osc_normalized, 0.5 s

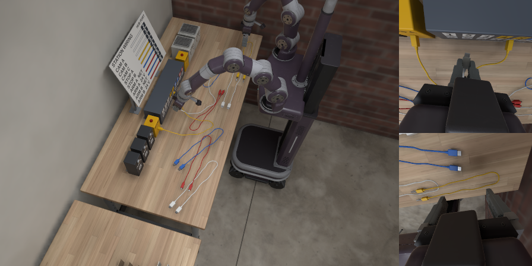R 299 -286 136, 0 0 -100, 0 -100 0, 94. L 552 308 98, 34 -5 -94, -15 -99 0, 17. Base. Camera 128 1292 1551, 15 -50 -85, -96 -29 0

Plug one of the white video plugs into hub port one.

[0.000, 0.002, 0.001, 0.000, 0.000, 0.000, -1.00, 0.115, 0.186, -0.212, -0.010, 0.007, 0.202, 1.00, 0.000, 0.000, 0.000]
